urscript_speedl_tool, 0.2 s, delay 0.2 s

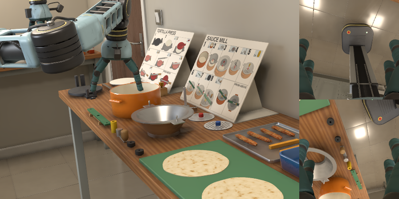R -116 262 1192, -11 98 14, -99 -10 -12, 112, tips 19 -66 131, 19 66 131, -19 66 131, -19 -66 131. L -386 164 1518, 0 100 0, 62 0 -79, 112, tips 19 66 131, 19 -66 131, -19 -66 131, -19 66 131. Base. Camera 490, -2 25 97, 100 8 0

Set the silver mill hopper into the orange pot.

speedl(in_tool([-0.009, -0.009, 0.006, 0.10, 0.24, -0.33]), a=5) # right
rq_move(0) # right
set_thumb([0.000, 0.000, 0.000]) # right
set_index([0.000, 0.000, 0.000]) # right
set_middle([0.000, 0.000, 0.000]) # right
set_ring([0.000, 0.000, 0.000]) # right
speedl(in_tool([0.000, 0.000, 0.000, 0.00, 0.00, 0.00]), a=5) # left
rq_move(0) # left
set_thumb([0.000, 0.000, 0.000]) # left
set_index([0.000, 0.000, 0.000]) # left
set_middle([0.000, 0.000, 0.000]) # left
set_ring([0.000, 0.000, 0.000]) # left
set_base([0.000, 0.000, 0.00])
